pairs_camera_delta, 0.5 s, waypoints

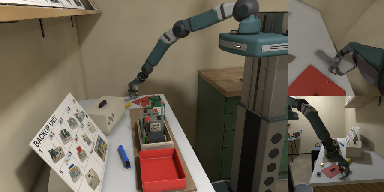R -76 -2 1651, -2 96 29, -73 -21 65, 16, tips 16 25 124, 16 69 125, 6 43 74. Camera 587, -5 -94 -35

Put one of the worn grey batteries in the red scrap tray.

position x=-1 y=-6 z=-2 rotation rx=-0.1 ry=+0.0 rz=-0.1 grip=+1 thumb thumb_x=-1 thumb_y=-2 thumb_z=+0 index index_x=+0 index_y=+2 index_z=+0 middle middle_x=+0 middle_y=+0 middle_z=+2
